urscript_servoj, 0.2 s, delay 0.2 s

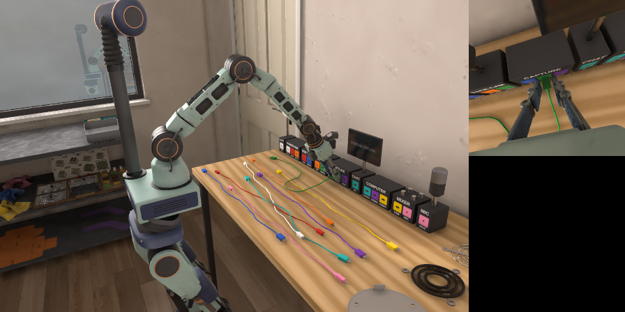R joints 11 45 3 94 12 12 -20, 700 -84 53, 51 0 -86, -1 -100 -1, 29. Torso joints 388. Base. Camera -215 -1141 685, 37 85 -36, 90 -42 -6
servoj([0.2000, 0.7824, 0.0593, 1.6365, 0.2075, 0.2038, -0.3448])
rq_move(201)
set_torso([0.388])
set_base([0.000, 0.000, 0.0000])

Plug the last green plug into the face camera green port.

servoj([0.1909, 0.7535, 0.0555, 1.6626, 0.2025, 0.2091, -0.3448])
rq_move(193)
set_base([0.000, 0.000, 0.0001])
